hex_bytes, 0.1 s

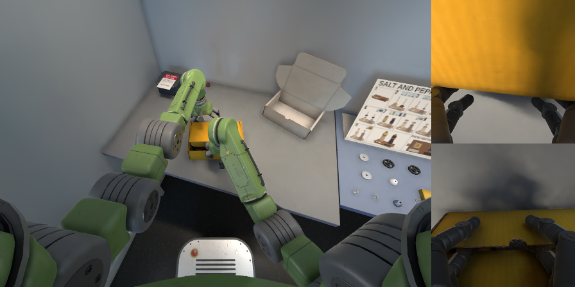R 21 666 387, -1 96 28, -100 0 -2, 60, tips 18 -38 146, 18 38 147, -18 38 147, -18 -39 147. L -40 691 563, 17 98 0, -98 17 -1, 86, tips 18 50 147, 18 -52 147, -18 -51 147, -18 50 147. Base. Head 0 57. Camera 722, 0 84 54, 100 0 0

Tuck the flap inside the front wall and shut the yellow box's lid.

8017FF8048017E27FF8558008008008008008008008008008008008007D58027F38008008007C180080080080080080080081A8008007E6800800800800800800
